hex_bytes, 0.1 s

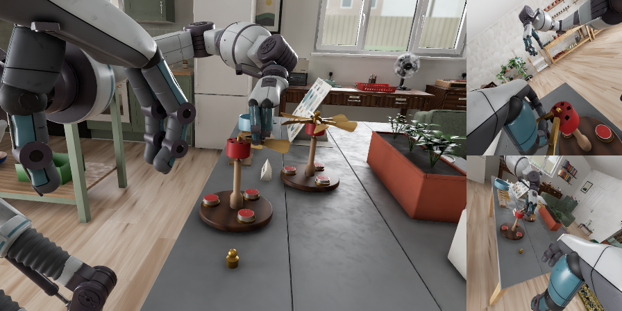R -114 103 263, 0 100 0, 79 0 61, 80, tips 21 8 153, 34 108 155, 9 108 155. L 66 214 672, -4 98 -19, 17 19 97, 1, tips 24 -43 133, 27 -72 136, 9 -56 78. Base. Camera 406, 1 34 94, 100 -3 0

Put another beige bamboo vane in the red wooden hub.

8008008008008008005338008008008008008008008008007F38497F47E67A368AF2B8008008008007FC7F4800800800800800800
